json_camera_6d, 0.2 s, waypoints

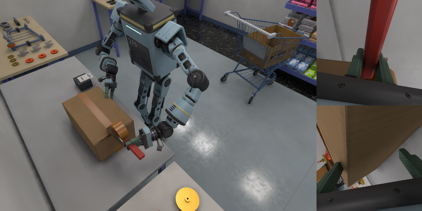R -346 -54 1351, -5 99 -16, 3 16 99, 110. L -149 202 963, -89 36 -28, -10 -76 -64, 23. Base. Camera 1098, -1 -68 -73
{"right": {"position": [-0.346, -0.054, 1.351], "rotation": [-0.998, -0.049, 0.038, 0.029, 0.162, 0.986], "gripper": 0.110}, "left": {"position": [-0.149, 0.202, 0.963], "rotation": [0.446, 0.542, -0.712, -0.102, -0.760, -0.642], "gripper": 0.023}, "base": [0.000, 0.000, 0.000]}

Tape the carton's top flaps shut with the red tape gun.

{"right": {"position": [-0.346, -0.051, 1.356], "rotation": [-0.998, -0.047, 0.040, 0.033, 0.138, 0.990], "gripper": 0.110}, "left": {"position": [-0.123, 0.232, 0.950], "rotation": [0.458, 0.569, -0.683, -0.077, -0.740, -0.668], "gripper": 0.000}, "base": [0.000, 0.000, 0.000]}
